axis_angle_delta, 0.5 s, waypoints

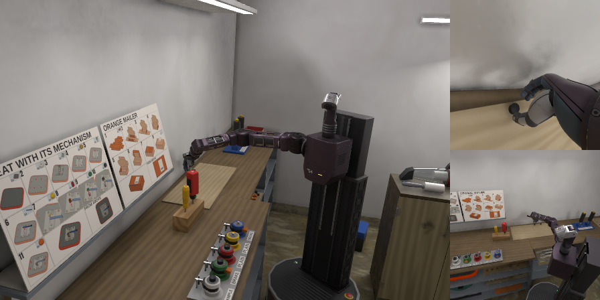R 432 -648 50, 0 0 -100, -16 -99 0, 33, tips 12 17 105, 20 62 105, 5 62 105, -8 33 55, -18 32 50. Base. Camera 1501 921 817, -62 -72 -32, -77 64 4

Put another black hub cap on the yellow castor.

position: 0.0 -0.1 -2.5; gripper: 1.7; thumb: 0.0 0.9 0.0; index: 0.0 -0.8 0.0; middle: 0.0 -0.8 0.0; ring: 0.0 0.0 0.0; little: 0.0 0.0 0.0
